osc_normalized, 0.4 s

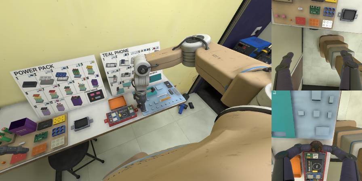R 377 -242 42, 0 0 -100, -99 14 0, 26, tips 0 -23 130, 0 20 130. L 329 308 235, 0 0 -100, 0 -100 0, 126, tips 0 75 146, 0 -74 147. Base. Head -30 50. Camera 85 -39 619, 55 -33 -77, -51 -86 0

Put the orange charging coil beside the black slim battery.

[0.047, 0.546, -0.050, 0.007, -0.005, 0.000, 0.63, 0.000, 0.000, 0.000, 0.000, 0.000, 0.000, -0.001, 0.007, -0.002, 0.000, 0.000, 0.000, -1.00, 0.000, 0.000, 0.000, 0.000, 0.000, 0.000, 0.000, 0.000, 0.000, 0.000, 0.000]
